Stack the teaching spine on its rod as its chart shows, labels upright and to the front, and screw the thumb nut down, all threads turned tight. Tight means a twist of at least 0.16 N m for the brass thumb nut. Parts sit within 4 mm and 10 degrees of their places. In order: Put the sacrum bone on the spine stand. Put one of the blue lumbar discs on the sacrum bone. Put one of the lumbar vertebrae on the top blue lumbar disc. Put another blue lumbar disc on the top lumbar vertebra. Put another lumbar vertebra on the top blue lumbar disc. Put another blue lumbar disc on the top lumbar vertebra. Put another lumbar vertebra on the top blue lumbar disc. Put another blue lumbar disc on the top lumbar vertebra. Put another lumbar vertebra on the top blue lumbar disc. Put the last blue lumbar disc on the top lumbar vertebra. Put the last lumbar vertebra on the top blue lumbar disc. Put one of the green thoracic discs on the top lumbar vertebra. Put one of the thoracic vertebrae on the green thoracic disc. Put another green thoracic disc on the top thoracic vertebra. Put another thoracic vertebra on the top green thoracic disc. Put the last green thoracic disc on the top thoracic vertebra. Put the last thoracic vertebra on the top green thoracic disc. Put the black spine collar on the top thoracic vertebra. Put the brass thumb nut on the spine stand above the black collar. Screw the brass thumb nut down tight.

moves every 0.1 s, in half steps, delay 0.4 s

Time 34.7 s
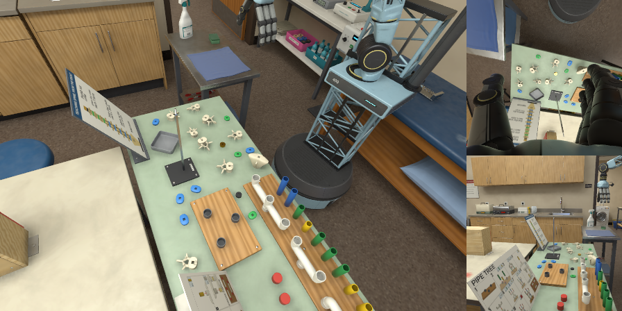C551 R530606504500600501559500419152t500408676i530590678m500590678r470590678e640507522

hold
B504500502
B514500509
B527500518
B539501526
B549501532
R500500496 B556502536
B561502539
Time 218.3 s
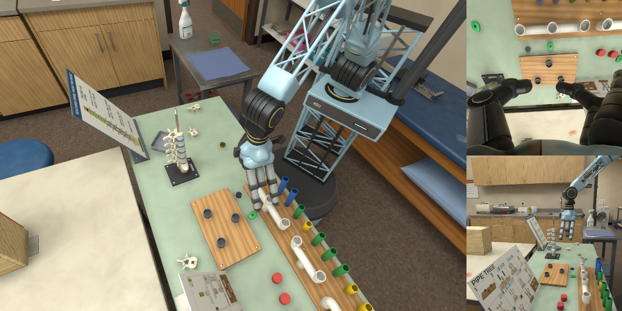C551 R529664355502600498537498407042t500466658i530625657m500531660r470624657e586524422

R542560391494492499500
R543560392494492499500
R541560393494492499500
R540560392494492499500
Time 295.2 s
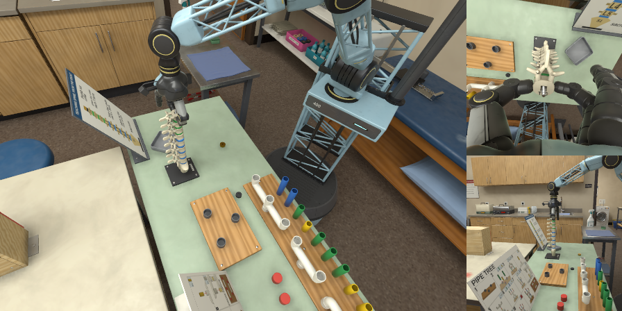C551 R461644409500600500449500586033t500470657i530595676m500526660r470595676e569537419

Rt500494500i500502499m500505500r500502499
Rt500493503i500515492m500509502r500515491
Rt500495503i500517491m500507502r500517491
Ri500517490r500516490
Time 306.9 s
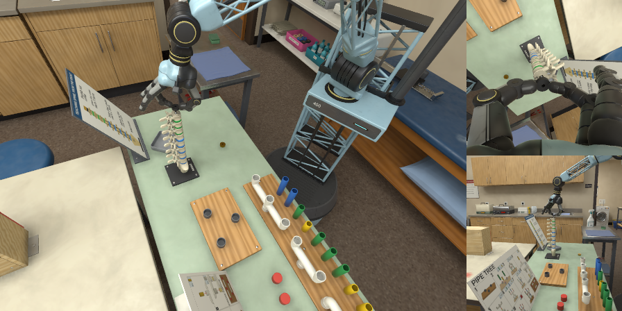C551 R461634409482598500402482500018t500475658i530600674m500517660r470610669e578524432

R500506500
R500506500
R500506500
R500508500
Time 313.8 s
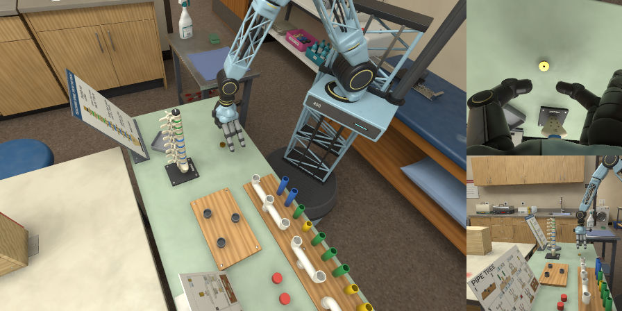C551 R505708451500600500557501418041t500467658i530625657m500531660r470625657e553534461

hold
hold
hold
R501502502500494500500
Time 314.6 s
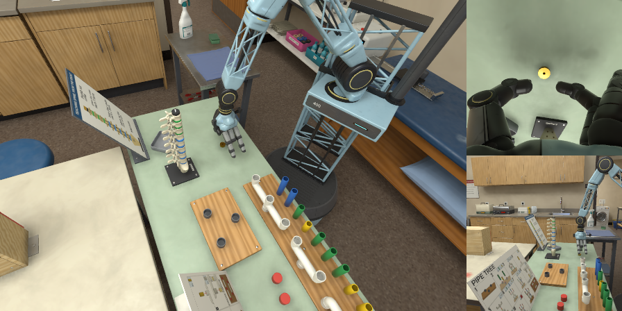C551 R505717452500600500562501422041t500467658i530625657m500531660r470625657e547540460

R502528499500492500500
R500530500
R500528500
R500526500
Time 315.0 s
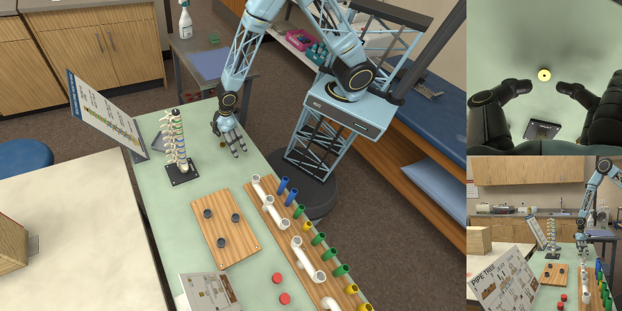C551 R506720452500600501570500428041t500467658i530625657m500531660r470625657e545543461

R500524500
R502520499
R502514499t500502500m500498500
R500508500t500505500m500495500
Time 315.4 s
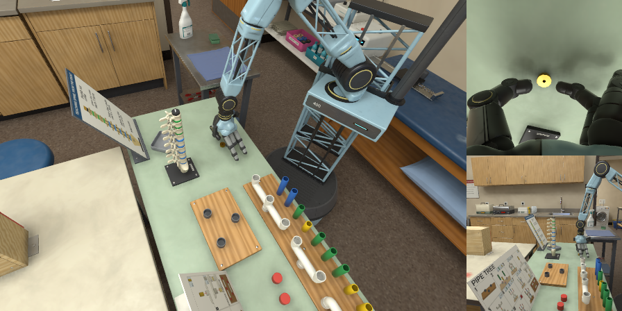C551 R505726452500600501571500429041t500467658i530625657m500531660r470625657e540548460

Rt500505500
Rt500505500m500495500
Rm500495500
Rt500503500m500495500
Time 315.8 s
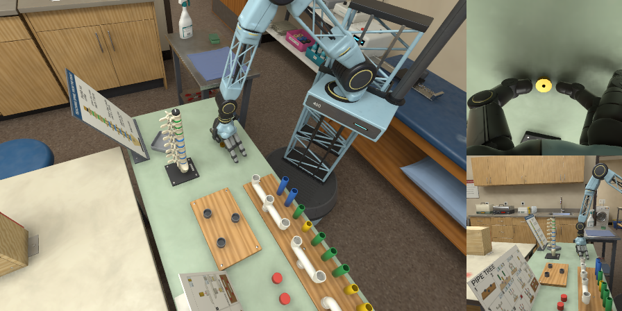C551 R505730452500600501571500429036t500469658i530625657m500529660r470625657e538550460

Rm500495500
Rt500503500m500495500
Rt500499500m500499500
Rt500501499i500498502m500497498r500497503
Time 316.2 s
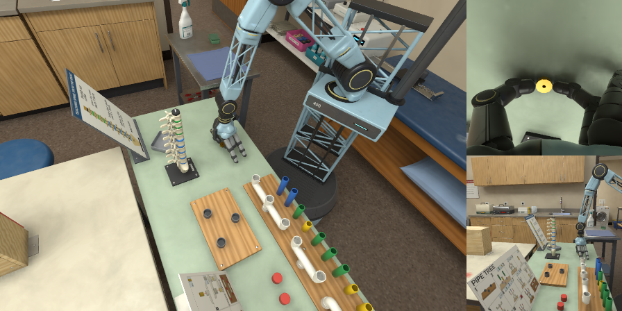C551 R505730452500600501571500429028t500473658i530625657m500524660r470625657e538550460

Rt500503498i500494505m500494497r500493506
Ri500491508m500493497r500493506
Rt500505498i500491507m500492497r500492506
Ri500492506r500492506
Rt500505498i500492506r500492506
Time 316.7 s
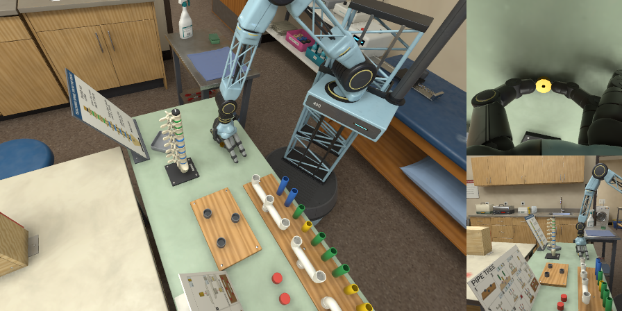C551 R505730452500600501571501429025t500473658i530621660m500521659r470621660e538550460

Ri500492505r500492505
R500494500i500492505r500492505
R501488502i500493505r500492505
R501480502i500492505r500492505
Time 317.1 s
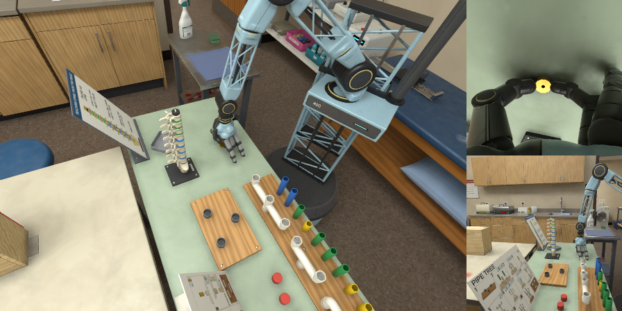C551 R505730452500600500571500429024t500473658i530614666m500521659r470613666e538550460

R500470500500500500500i500493504r500492505
R499452498i500498501r500492504
R496436498i500498501
R490416492i500497501r500496502e554444503
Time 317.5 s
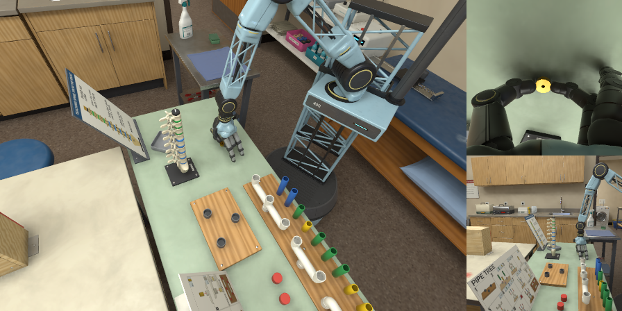C551 R506726452500600500571500429024t500473658i530605672m500521659r470604672e540548461

R484402486i500497501r500496501
R476388477
R470380472i500496501r500498501
R464378466
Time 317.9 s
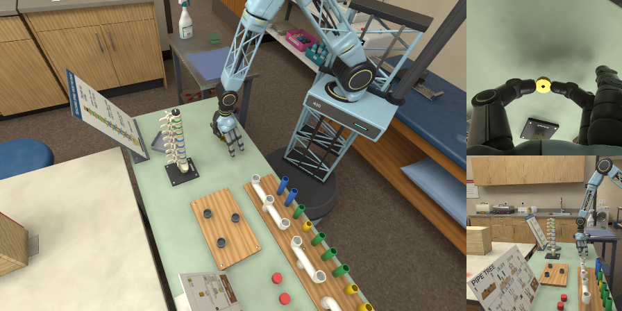C551 R505714451500600500571500429024t500473658i530602674m500521659r470597675e549538463

R459380462500498500500t500505498i500495502
R456384457500492500500
R454388453499484498500
R451392453501476497500e525484494
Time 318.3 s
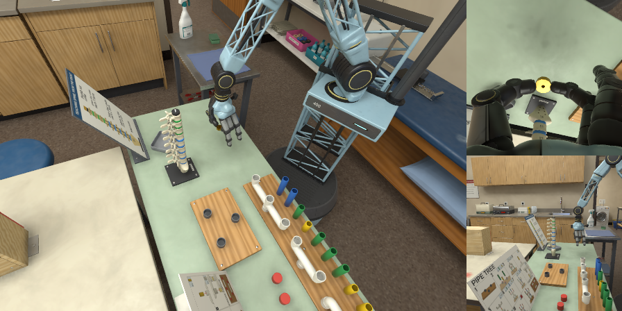C551 R499688445500600500571500429024t500473658i530597675m500521659r470595676e564526464

R450394451500470500500
R448396448500466500500
R445398447500462500500
R441402445500462500500
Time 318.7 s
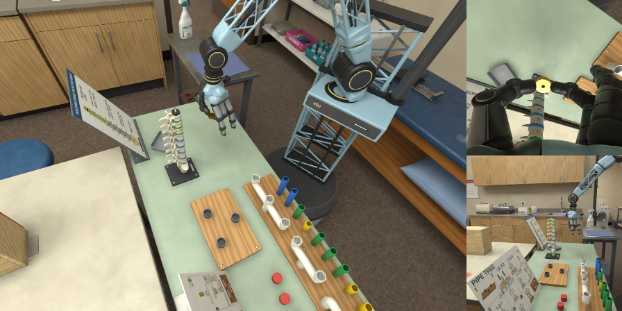C551 R489664436500600500578500438024t500474658i530594676m500521659r470595676e572520463

R444408446500464500500
R449418449500468500500
R451428453500474500500
R457442459500480500500
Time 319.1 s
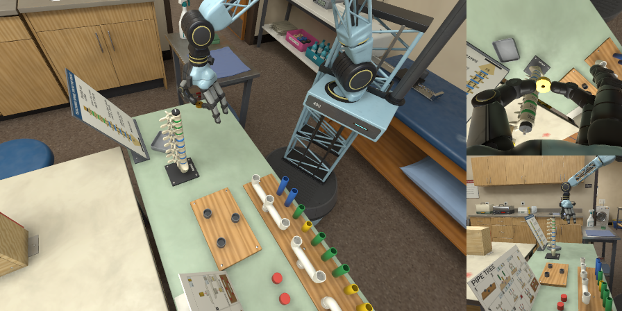C551 R476638423500600500594500465024t500474658i530594676m500521659r470595676e573520463

R462454463500486500500
R468470468500490500500
R475486476498494501500
R487496487498496501500
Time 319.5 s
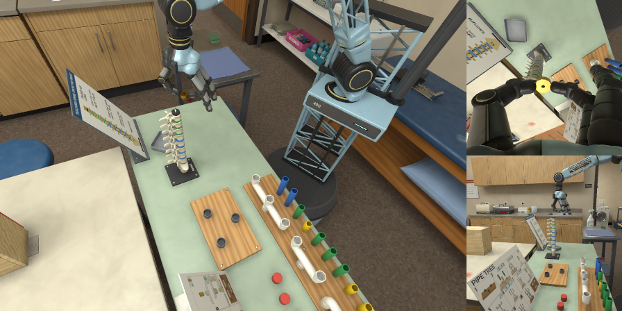C551 R467625414500600500598500481024t500474658i530594676m500521659r470595676e568523460

hold
R499498498
hold
R500500500
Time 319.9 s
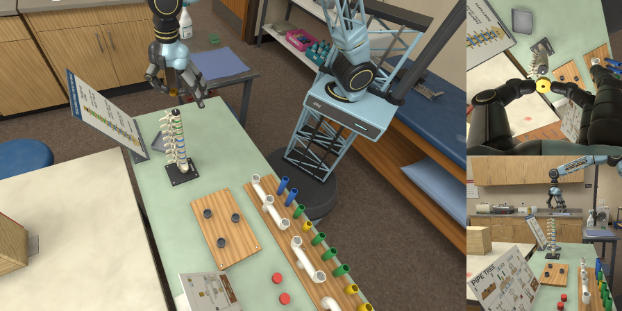C551 R462621409500600500599500486024t500474658i530594676m500521659r470595676e563527458

hold
hold
hold
R500512500
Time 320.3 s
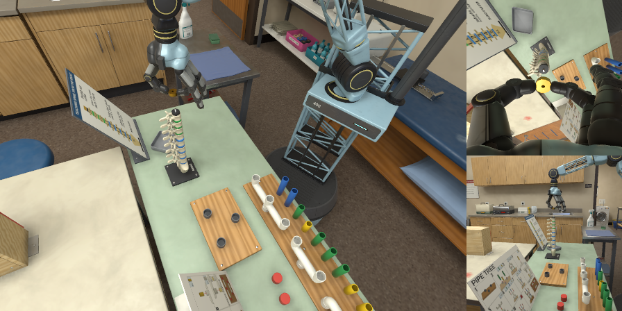C551 R462621409500600500599500487024t500474658i530594676m500521659r470595676e563527458

R500526500
R499536498
R501538497
R502534499
R500528500
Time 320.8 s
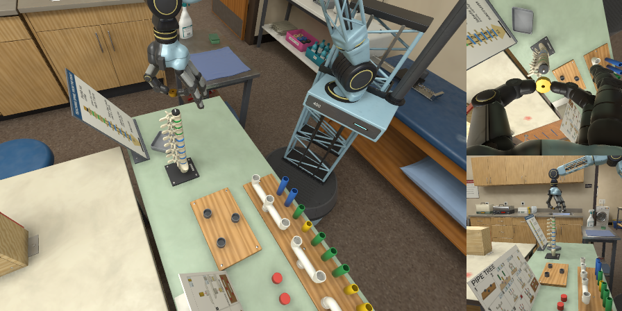C551 R462623409500600500599500486024t500474658i530594676m500521659r470595676e563527458

R501522502
R503518501
R500514500
R500514500
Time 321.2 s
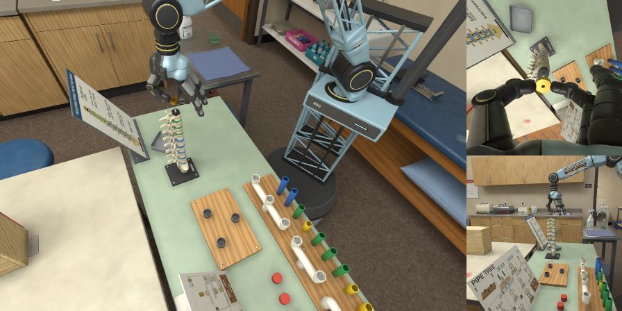C551 R462630409500600500599500486024t500474658i530594676m500521659r470595676e561528458

R500510500
R500504500
R500502500
R500504500
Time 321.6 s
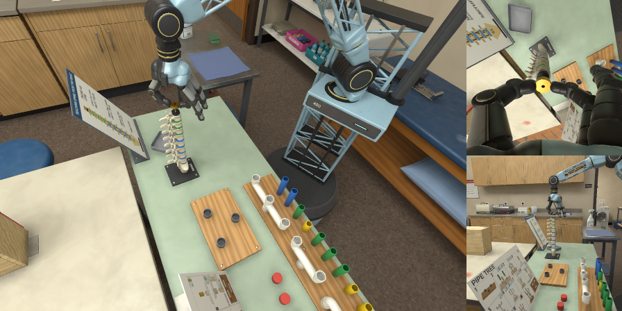C551 R462635409500600500599500486024t500474658i530594676m500521659r470595676e560529457

hold
hold
hold
R502500499t500509496i500504499m500488496r500503498
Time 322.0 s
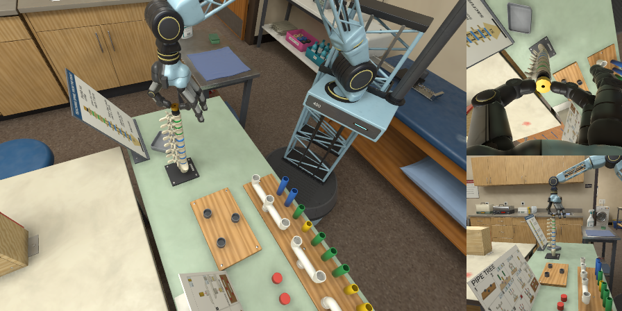C551 R462636409500600500599500486024t500474658i530594676m500521659r470595676e560529457

R502502499t500513493m500482491
R500504500t500514493i500502499m500481491r500502499
R500504500500506500500t500514493i500498500m500480489r500499500
R500502500500538500500r500498501
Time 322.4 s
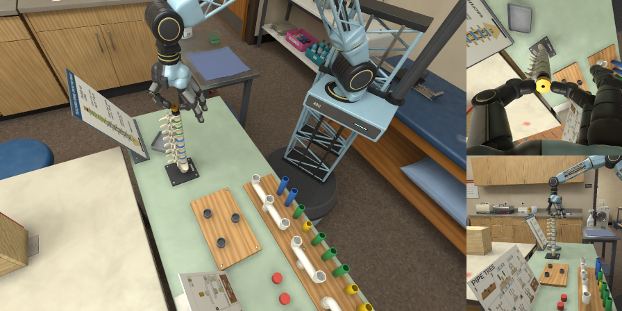C551 R462636409500600500599500486023t500474658i530595676m500521659r470595676e560529457

R500502500500572500500t500513494i500498501
R500502500500586500500
R499502498502588499500
R499502498501588497500
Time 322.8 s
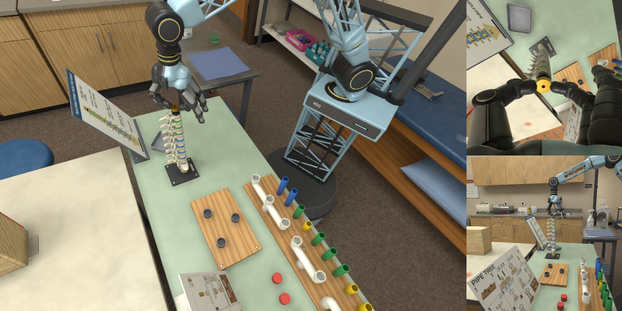C551 R461636409500600500597500475022t500475657i530596676m500520660r470596675e560529456

R497504499499588498500
R497504499500588500500
R497502499500588500500
R497502499500588500500
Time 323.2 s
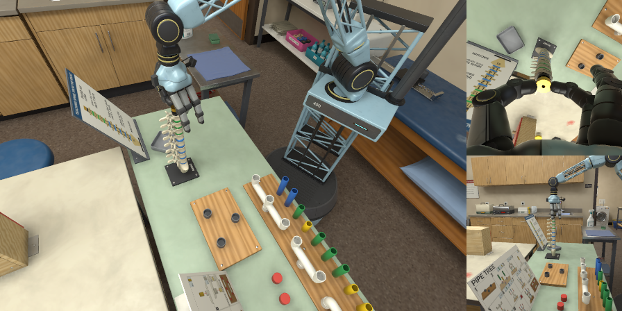C551 R461636409500600500554500416022t500475657i530595676m500521660r470595676e562529451

R497504499500588500500
R497504499500588500500
R497504502500588500500
R497504502500588500500
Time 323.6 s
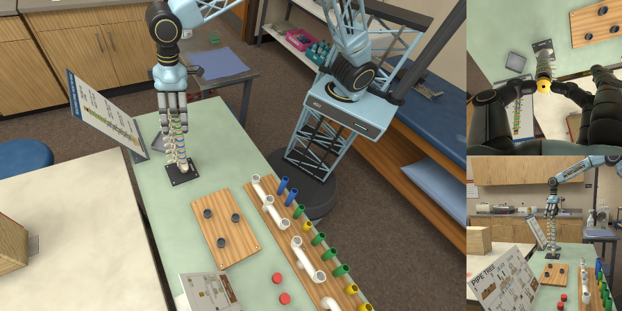C551 R461636409500600500498500400022t500475657i530595676m500521660r470595676e563529445

R497504502500588500500
R497504502500588500500
R497504502500588500500
R497504502500588500500
